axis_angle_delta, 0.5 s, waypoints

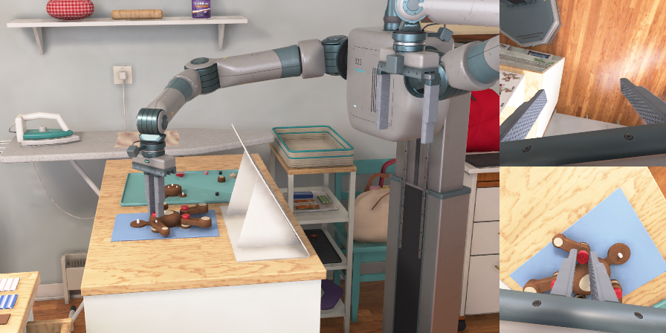R 719 -194 65, 0 0 -100, 37 -93 0, 21. L 407 456 398, 0 0 -100, 0 100 0, 128. Base. Camera 1360 1517 736, -46 -84 -29, -87 48 -1

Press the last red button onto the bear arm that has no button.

right position: -0.1 -0.1 -1.7; gripper: 0.0
left position: 0.0 0.0 0.0; rotation: 0.80 -0.54 0.28 0.1
base: 0.0 0.0 0.0
